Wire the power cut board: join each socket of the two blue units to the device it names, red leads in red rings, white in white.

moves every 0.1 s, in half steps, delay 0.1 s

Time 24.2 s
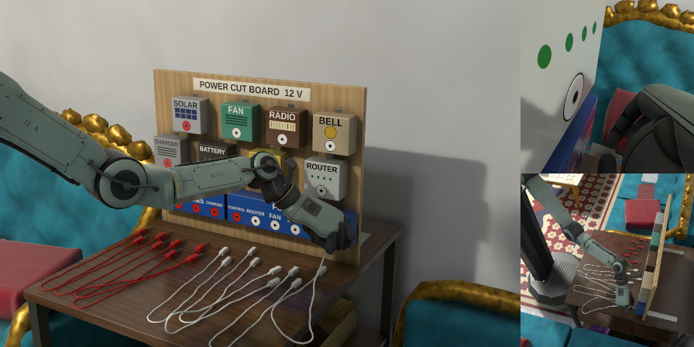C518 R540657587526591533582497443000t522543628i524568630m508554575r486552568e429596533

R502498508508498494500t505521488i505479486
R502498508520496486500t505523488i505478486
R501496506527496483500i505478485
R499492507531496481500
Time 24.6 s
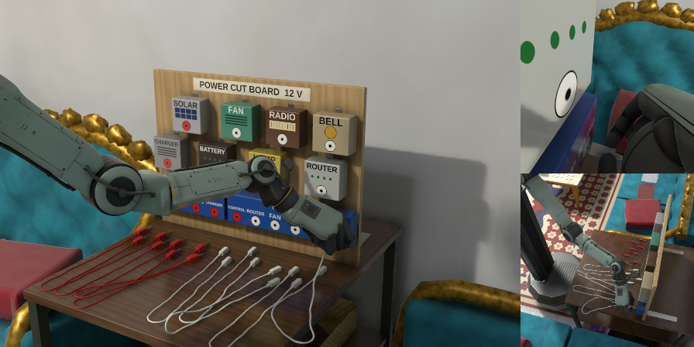C518 R540657588531586542583497444000t522544628i524568631m508554575r486552568e424602528

R497492508524496485500
hold
R503496512504502498500t503523486i506476484
R509496520502504499500
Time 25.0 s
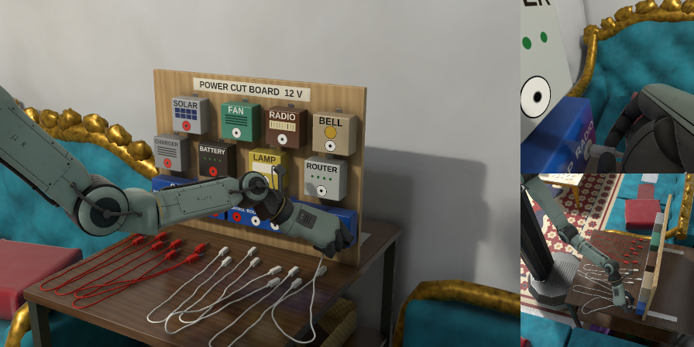C518 R540656589536577552584498445000t523544628i524569631m508554575r486552568e421606526

R513496527501504497500
R514496535501506497500
R513498532
hold
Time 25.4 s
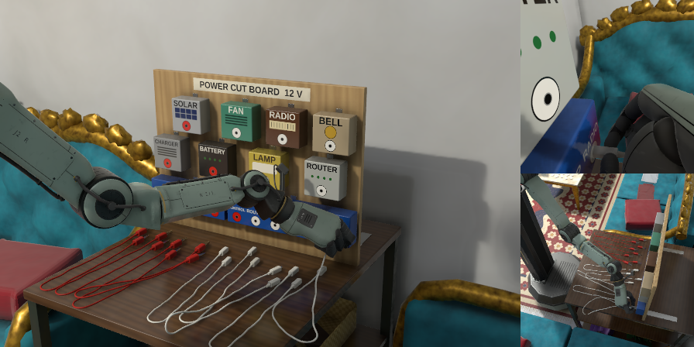C518 R541657591539577551581498441000t519545627i524569631m508554575r486552568e423602529

hold
R506498513500500500500t507521489
R501498502t506515493i504483489m500499504r500499503
R501500502t504504499i501494496m500499507r500499506
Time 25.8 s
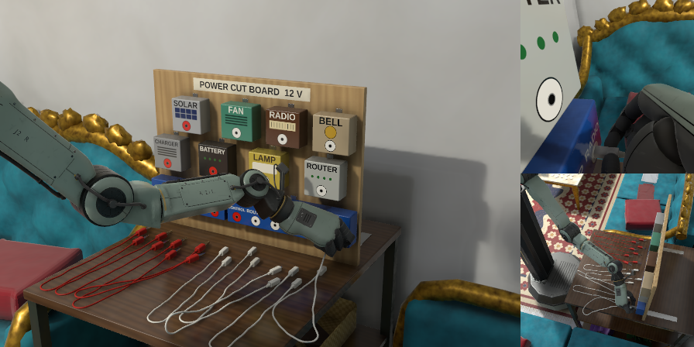C518 R541656591540576551580498440000t519545627i524569632m508554576r486552568e422603528

R498496501t503496502i500502499m500499511r501496509
R490478489t503495502i500503499m500500507r501497508
R481462474i500503499m500500503r500499506
R469466457495498503500m500500503r500500503
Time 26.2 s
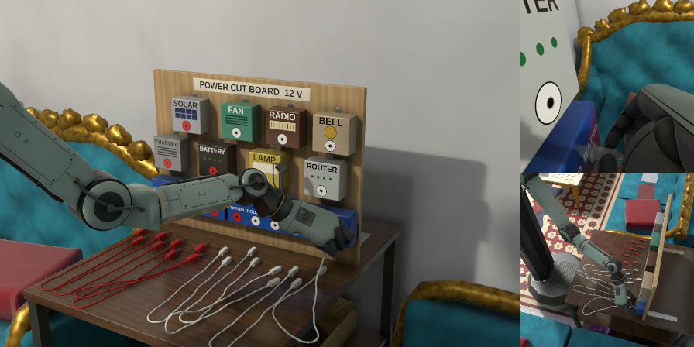C518 R540653589539576551581498441002t522541629i524572631m508553586r487548577e419607525

R462478451489496505500i500501500
R468498469481494511500i500499500r500500501
R477514493474492516500t500501500i500499500m500500502
R480522509471490518500
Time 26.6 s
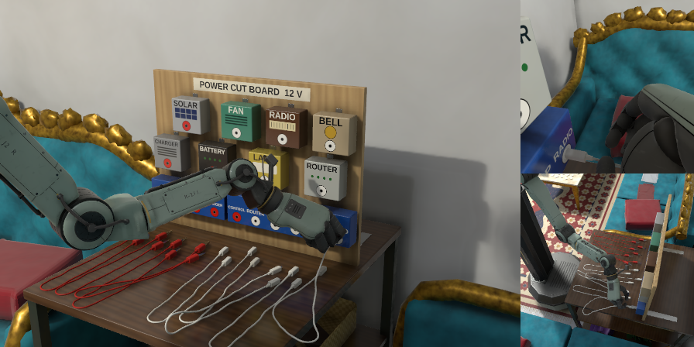C518 R533650581533584544583497444004t522540629i524573630m508553588r487548580e416610522

R481524511471490518500
R487512506481494511500
hold
hold
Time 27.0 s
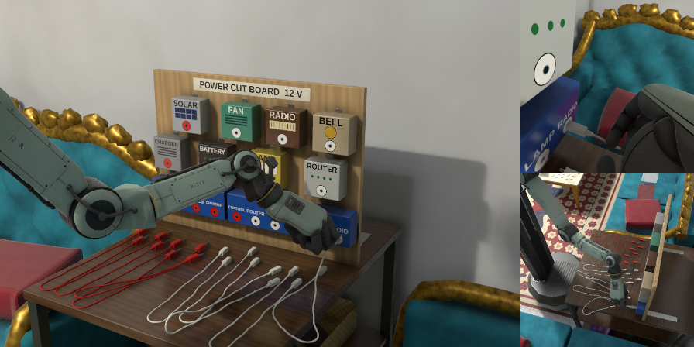C518 R529655582522593530586496449003t522541629i524573630m508553590r486548580e418607526

hold
R508524512
R514546525500498500500
R515556528
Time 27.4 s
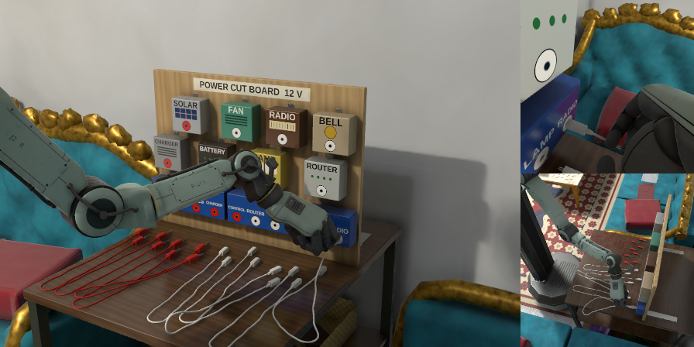C518 R530658583522593531586496449003t523541629i524573630m508553590r486548580e420605528

R514554526
R510554522
R508550518
R505528511
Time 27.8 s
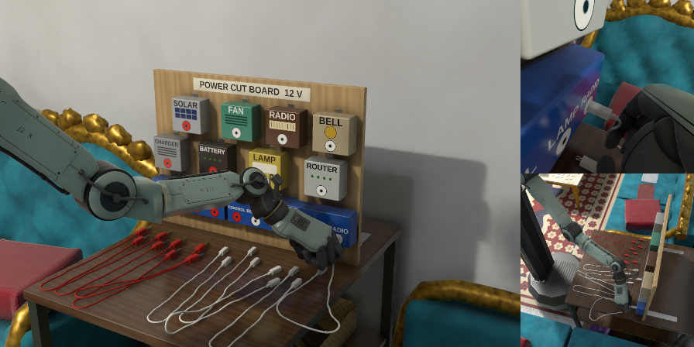C518 R533670589522593531586496450003t523541629i524572630m508553590r486548580e426598533

R502508504i500500501
hold
hold
hold
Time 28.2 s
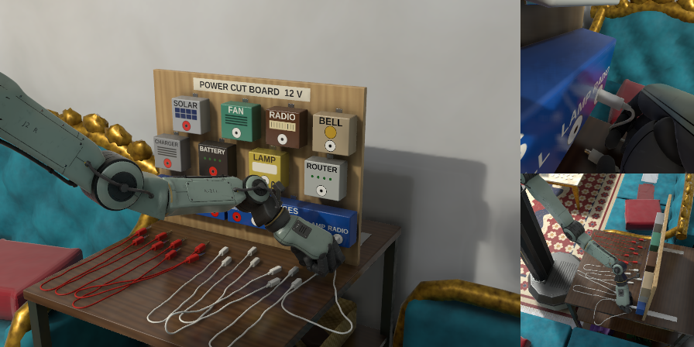C518 R533672590522593531586496450003t523541629i524572631m508553590r486548580e427597534

R498506501504510498500
R496510500505520497500
R496510500505522497500
R498510501504516498500
